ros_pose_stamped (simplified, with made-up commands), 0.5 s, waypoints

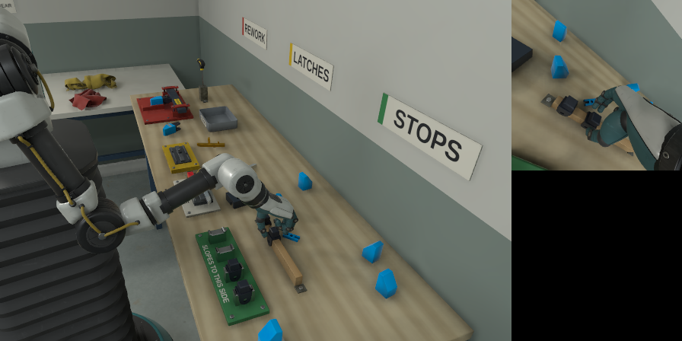R 512 -314 48, 0 0 -100, 99 -13 0, 39, tips 15 21 124, 24 75 125, 7 75 125, -10 40 66, -21 39 59. Base. Camera 81 -967 710, 42 74 -52, 87 -48 2
pose: {position: {x: 0.5124, y: -0.3142, z: 0.0485}, orientation: {x: -0.753, y: -0.658, z: -0.001, w: 0.002}}
gripper: {position: 0.0394}
thumb: {thumb_x: 0.0150, thumb_y: 0.0209, thumb_z: 0.1243}
index: {index_x: 0.0236, index_y: 0.0752, index_z: 0.1252}
middle: {middle_x: 0.0066, middle_y: 0.0753, middle_z: 0.1250}
ring: {ring_x: -0.0097, ring_y: 0.0404, ring_z: 0.0658}
little: {little_x: -0.0213, little_y: 0.0392, little_z: 0.0591}
base: {forward: 0.0000, left: 0.0000, turn_left: 0.000}

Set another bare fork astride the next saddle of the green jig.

pose: {position: {x: 0.5119, y: -0.3143, z: 0.0338}, orientation: {x: -0.753, y: -0.658, z: -0.001, w: 0.001}}
gripper: {position: 0.0341}
thumb: {thumb_x: 0.0150, thumb_y: 0.0252, thumb_z: 0.1243}
index: {index_x: 0.0236, index_y: 0.0687, index_z: 0.1252}
middle: {middle_x: 0.0066, middle_y: 0.0685, middle_z: 0.1250}
ring: {ring_x: -0.0098, ring_y: 0.0404, ring_z: 0.0653}
little: {little_x: -0.0204, little_y: 0.0392, little_z: 0.0595}
base: {forward: 0.0001, left: -0.0003, turn_left: 0.000}
